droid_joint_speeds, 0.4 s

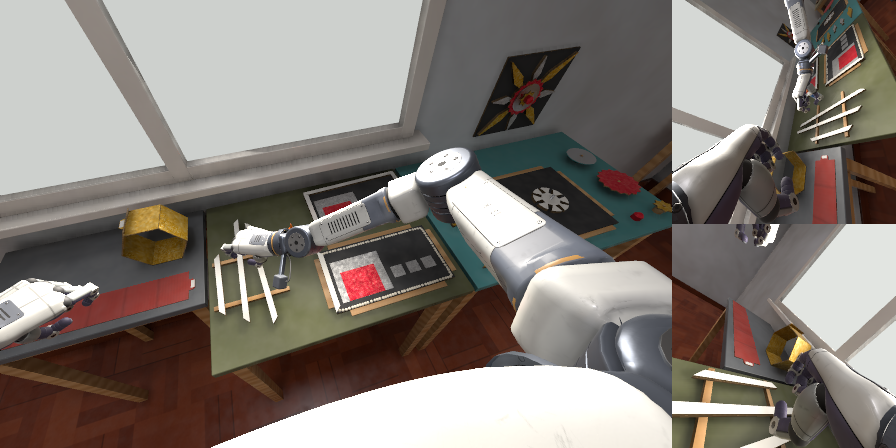R joints 72 17 -118 80 128 14 -48, 560 98 97, 25 38 -89, 42 79 46, 15, tips 17 26 107, 17 68 107, 6 44 75, -10 40 66, -22 39 59. L joints 34 99 -64 122 131 -11 -80, 438 356 243, 42 -1 -91, -51 82 -24, 15, tips 17 -26 106, 17 -68 107, 7 -43 74, -9 -40 66, -21 -39 59. Torso joints 801. Base. Camera 122 -23 726, 59 -19 -78, -30 -95 0

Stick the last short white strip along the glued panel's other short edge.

[0.34, -0.85, -0.79, -0.39, 0.60, 0.01, -0.50, 0.85, 0.000, 0.000, 0.000, 0.000, 0.000, 0.000, 0.000, 0.000, 0.000, 0.000, 0.000, 0.000, 0.000, 0.000, 0.000, -0.01, 0.00, 0.01, 0.00, -0.01, 0.01, 0.01, 0.84, 0.000, 0.000, 0.000, 0.000, 0.000, 0.000, 0.000, 0.000, 0.000, 0.000, 0.000, 0.000, 0.000, 0.000, 0.000, 0.001, 0.000, 0.000, 0.000]
